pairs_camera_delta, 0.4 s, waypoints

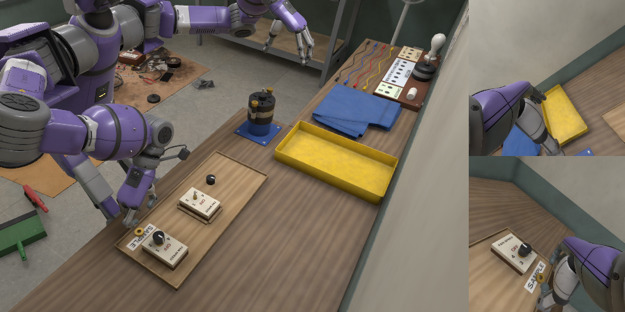R -228 151 846, -5 73 68, -44 59 -67, 26, tips 16 18 107, 16 74 107, 7 44 74, -10 40 66. L 140 -281 941, -5 74 67, -86 -38 35, 96, tips 15 12 123, 21 -106 124, 4 -106 125, -13 -107 122. Base. Camera 761, 5 -74 -67

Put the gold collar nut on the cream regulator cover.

R: position x=-19 y=+37 z=+20 rotation rx=+0.2 ry=-1.1 rz=-0.8 thumb thumb_x=+0 thumb_y=+1 thumb_z=-1 index index_x=+0 index_y=+1 index_z=+1 middle middle_x=-1 middle_y=+0 middle_z=+0 ring ring_x=+0 ring_y=+0 ring_z=+1 | L: position x=+1 y=+1 z=+0 rotation rx=+0.1 ry=+0.0 rz=+0.0 | base forward=+0 left=+0 turn_left=+0.0
